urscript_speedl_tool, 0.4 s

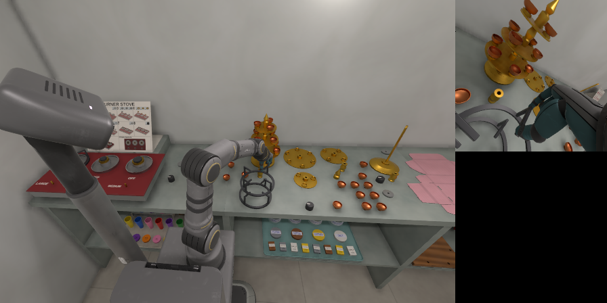R 155 667 723, 0 100 0, 71 0 70, 24, tips 12 14 104, 12 63 105, 6 38 53. Base. Camera 1678, -3 61 79, 100 4 0

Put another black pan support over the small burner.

speedl(in_tool([0.005, -0.005, -0.018, 0.00, 0.00, 0.00]), a=5)
rq_move(227)
set_thumb([0.000, 0.000, 0.000])
set_index([0.000, 0.000, 0.000])
set_middle([0.000, 0.000, 0.000])
set_base([0.000, 0.000, 0.000])
